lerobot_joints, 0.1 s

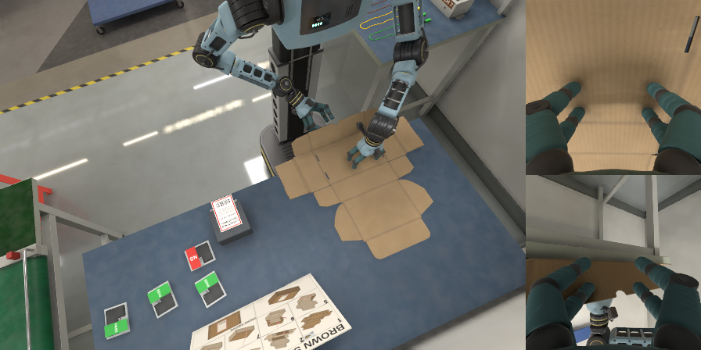R joints -39 32 -45 114 -80 -20 -10, 237 -29 829, 73 49 -48, -56 83 0, 52, tips 19 -34 131, 19 34 131, -19 34 131, -19 -33 131. L joints 31 12 -56 82 31 -90 -39, 426 43 817, 1 0 -100, -1 100 0, 79, tips 18 48 131, 19 -47 131, -19 -46 131, -19 47 131. Torso joints 794. Base. Camera 764 -430 1811, -39 9 -92, 37 93 -7
{"right_j1.pos": -38.9, "right_j2.pos": 31.8, "right_j3.pos": -44.8, "right_j4.pos": 114.3, "right_j5.pos": -80.0, "right_j6.pos": -20.4, "right_j7.pos": -9.7, "right_grip.pos": 46, "right_thumb_x.pos": 18.6, "right_thumb_y.pos": -34.2, "right_thumb_z.pos": 131.2, "right_index_x.pos": 18.6, "right_index_y.pos": 33.8, "right_index_z.pos": 131.1, "right_middle_x.pos": -18.6, "right_middle_y.pos": 33.9, "right_middle_z.pos": 131.1, "right_ring_x.pos": -18.6, "right_ring_y.pos": -33.4, "right_ring_z.pos": 131.1, "left_j1.pos": 30.6, "left_j2.pos": 12.1, "left_j3.pos": -56.3, "left_j4.pos": 82.0, "left_j5.pos": 31.4, "left_j6.pos": -90.5, "left_j7.pos": -38.7, "left_grip.pos": 70, "left_thumb_x.pos": 18.4, "left_thumb_y.pos": 48.0, "left_thumb_z.pos": 130.9, "left_index_x.pos": 18.6, "left_index_y.pos": -46.9, "left_index_z.pos": 131.0, "left_middle_x.pos": -18.6, "left_middle_y.pos": -46.4, "left_middle_z.pos": 131.3, "left_ring_x.pos": -18.6, "left_ring_y.pos": 46.7, "left_ring_z.pos": 131.1, "t1.pos": 794.4, "forward.pos": 0.0, "left.pos": 0.0, "turn_left.pos": 0.0}

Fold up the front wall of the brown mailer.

{"right_j1.pos": -29.2, "right_j2.pos": 36.9, "right_j3.pos": -51.2, "right_j4.pos": 125.6, "right_j5.pos": -39.3, "right_j6.pos": -35.6, "right_j7.pos": -43.0, "right_grip.pos": 47, "right_thumb_x.pos": 18.6, "right_thumb_y.pos": -34.4, "right_thumb_z.pos": 131.2, "right_index_x.pos": 18.6, "right_index_y.pos": 33.9, "right_index_z.pos": 131.0, "right_middle_x.pos": -18.6, "right_middle_y.pos": 34.2, "right_middle_z.pos": 131.1, "right_ring_x.pos": -18.6, "right_ring_y.pos": -34.1, "right_ring_z.pos": 131.1, "left_j1.pos": 30.3, "left_j2.pos": 11.9, "left_j3.pos": -56.7, "left_j4.pos": 80.8, "left_j5.pos": 31.1, "left_j6.pos": -89.4, "left_j7.pos": -38.9, "left_grip.pos": 67, "left_thumb_x.pos": 18.4, "left_thumb_y.pos": 44.0, "left_thumb_z.pos": 131.0, "left_index_x.pos": 18.6, "left_index_y.pos": -47.0, "left_index_z.pos": 130.7, "left_middle_x.pos": -18.6, "left_middle_y.pos": -48.4, "left_middle_z.pos": 131.3, "left_ring_x.pos": -18.6, "left_ring_y.pos": 47.1, "left_ring_z.pos": 130.8, "t1.pos": 794.3, "forward.pos": -0.1, "left.pos": 0.0, "turn_left.pos": 0.0}
